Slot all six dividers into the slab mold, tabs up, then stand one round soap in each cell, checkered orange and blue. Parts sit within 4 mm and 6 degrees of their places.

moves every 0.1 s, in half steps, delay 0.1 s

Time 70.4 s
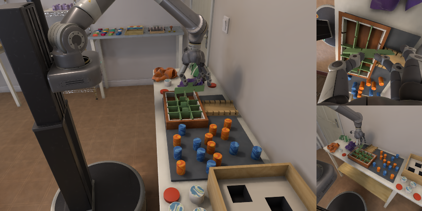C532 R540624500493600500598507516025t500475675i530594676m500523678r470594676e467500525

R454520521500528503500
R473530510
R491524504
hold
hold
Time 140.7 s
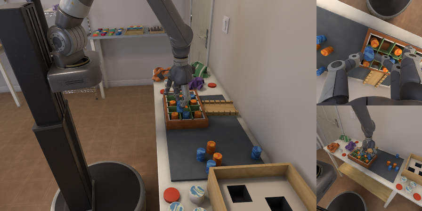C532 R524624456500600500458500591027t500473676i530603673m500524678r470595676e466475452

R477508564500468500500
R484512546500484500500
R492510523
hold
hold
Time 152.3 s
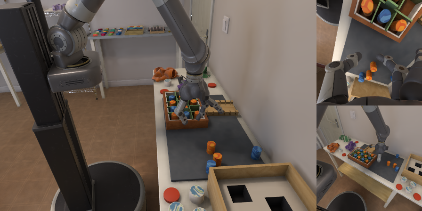C532 R537631422500600500593500537041t500467676i530624657m500531678r470624657e479487446

R524498404500526500500
R524500404500524500500
R524500404499524498500e521536467
R523504406499524498500e521540467
R523510409499520498500
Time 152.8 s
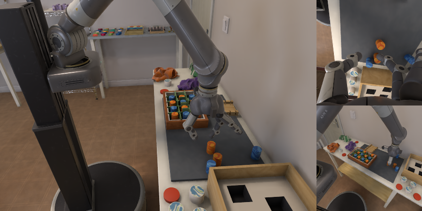C532 R544631395500600500599500513041t500467676i530624657m500531678r470624657e484497435

R519520424500514500500
R512530449500508500500
R507528475
R502514493
hold
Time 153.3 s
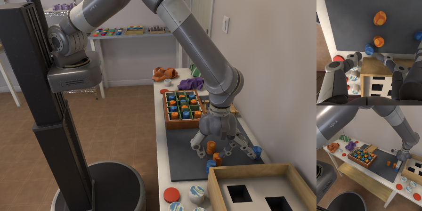C532 R548637380500600501600500504041t500467676i530624657m500531678r470624657e488506428

hold
hold
R501520502
R501538504
R500540503
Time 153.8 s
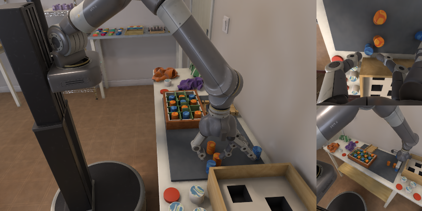C532 R548640381500600501600500504041t500467676i530624657m500531678r470624657e489508428

R501528502t500504500m500496500
R500516500t500505500m500490500
R500506500t500505500m500494500
Rt500505500m500495500
Rt500505500m500496500
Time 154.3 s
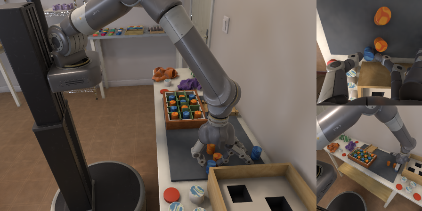C532 R548646381500600500600500504030t500471676i530624657m500525678r470624657e490511427

Rt500502500i500499501m500495499r500499501
Rt500504498i500496504m500491497r500496504
R500498500t500506497i500493506m500487495r500493506
R500482500i500492506m500488496r500492506
R500460500t500508498i500492506m500488496r500492506
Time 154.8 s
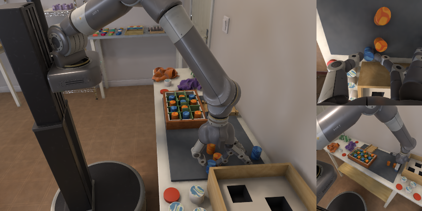C532 R548644381500600500600500504028t500472675i530618662m500523678r470618662e489510427

R500436500i500492506r500492506
R499420506500496500500i500492505r500492505
R498424531498488501500i500492505r500492505
R499438560498478501500i500492505r500492505
R500466582500472500500i500492505r500492505
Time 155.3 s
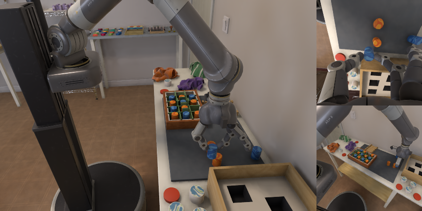C532 R548625387501600499599499513027t500473676i530607670m500523678r470607670e483496434

R500488594501470502500i500492505r500492505
R499500597501468502500i500492504r500492504
R500500599500468500500
R498500598500470500500
R498500598501468502500i500497501r500497501
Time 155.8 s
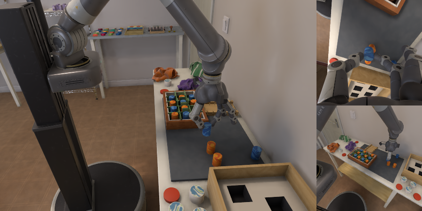C532 R548624414501600500591499542027t500473676i530597675m500523678r470597675e480488445

R499500597501468502500
R499500597500470500500
R499500600500470500500
R500500599501470502500
R499500597501468502500
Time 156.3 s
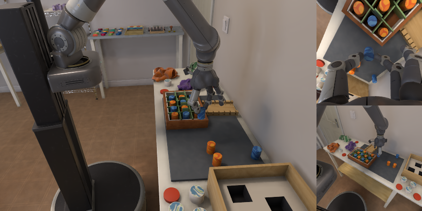C532 R547624442501600500574500567027t500473676i530594676m500523678r470594676e479485455

R498500596500468500500
R499500597500472500500
R500500592500476500500
R499508573500484500500
R498514548
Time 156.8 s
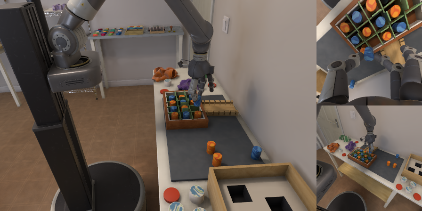C532 R547625467500600499555500583027t500473676i530594676m500523678r470594676e479484465

R499510526503498500500
hold
R500498497500500500500
hold
hold
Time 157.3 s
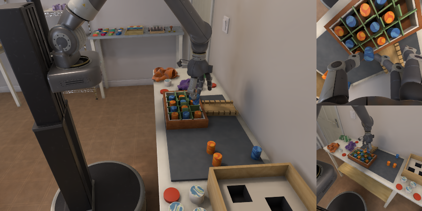C532 R547626470500600500555500584027t500473676i530594676m500523678r470594676e479484466

R500532503
R500560503
R501562502
R500546500
R499528498
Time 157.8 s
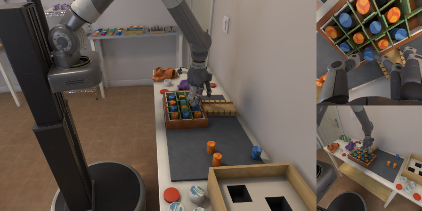C532 R547638470500600500555500584027t500473676i530594676m500523678r470594676e486491466

R500516500t500506499m500491498
R500508500t500502499m500497499
R500504500t500499500m500501500
Rt500498500m500502500
R500500500t500497500m500503500
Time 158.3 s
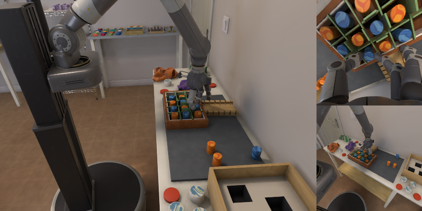C532 R547641470500600500555500584031t500471676i530594676m500525678r470594676e487493466

hold
Ri500504498r500504498
R500496500i500515492m500502500r500515492
R500474500i500517491r500520489
R502452496t500497500i500516490m500504500r500520488
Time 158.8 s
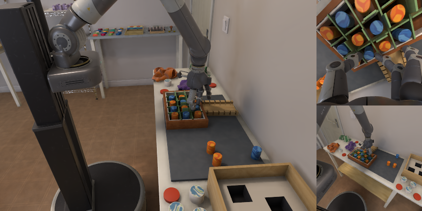C532 R547638470500600500555500584036t500469676i530606670m500528678r470607670e486491466

R510454480500498500500i500515490r500516489
R525470460500496500500i500512491r500510492
R543486437499490498500t500499500i500509493r500506495
R551496423499484498500i500505496r500503497
R553500417499480498500r500504496e521528460
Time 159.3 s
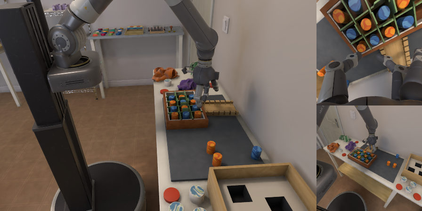C532 R556631457501600500548500588041t500467676i530623658m500531678r470622659e485491459

R556500414498478497500r500503497
R555500416496478495500r500504497
R555500416498478494500r500504496
R555500416499478496500r500502498
R555500416499478496500
